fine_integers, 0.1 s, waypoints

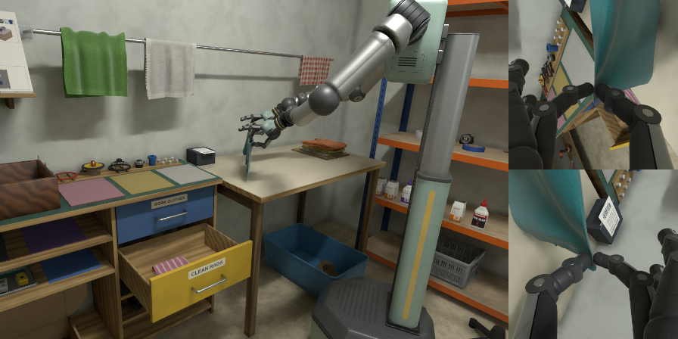R 746 -162 962, 71 33 -62, 57 25 78, 0, tips 0 -11 144, 23 78 145, 0 7 145, -23 78 145. L 637 72 958, 79 -3 -62, -61 -13 -78, 0, tips 0 11 144, 23 -78 145, 0 -7 145, -23 -78 145. Base. Camera 54 1472 1286, 36 -89 -29, -92 -39 6
74597,-16245,96217,13385,20771,10114,0,0,-1057,14413,2303,7804,14504,0,683,14505,-2303,7781,14525,63665,7150,95844,-18044,15989,-9066,27,0,1107,14422,2303,-7777,14510,0,-690,14505,-2303,-7783,14544,0,0,0

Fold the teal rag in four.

73696,-16629,94730,13387,20773,10111,0,0,-453,14172,2303,7795,14511,0,-110,14184,-2303,7736,14470,62749,6748,94359,-18043,15993,-9062,0,0,426,14131,2303,-7678,14507,0,121,14178,-2303,-7774,14551,5,6,0
